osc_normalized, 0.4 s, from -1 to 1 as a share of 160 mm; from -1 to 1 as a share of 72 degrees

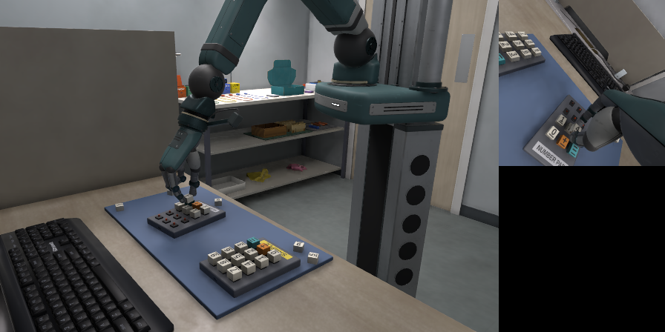R 556 258 70, -15 -15 -98, 83 51 -21, 4, tips 15 33 125, 15 60 126, 6 44 66. Camera 586 1008 365, -21 -93 -30, -98 22 0

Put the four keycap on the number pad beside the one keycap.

[0.066, 0.211, -0.065, -0.003, 0.013, 0.028, 1.00, 0.000, 0.000, 0.000, 0.000, 0.000, 0.000, 0.000, 0.000, 0.000]
